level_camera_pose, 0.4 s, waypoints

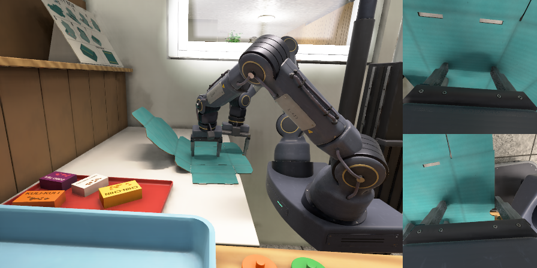R 141 311 940, -8 100 -1, 100 8 -3, 104. L 27 305 884, -1 95 32, -100 0 -3, 92. Base. Camera 323, 1 25 97, 100 -3 0
R535578485492600499600508497104 L507576471499595532400500497092 B500500500

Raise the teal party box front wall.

R534576485490599495599510497104 L508580471499595531400500497092
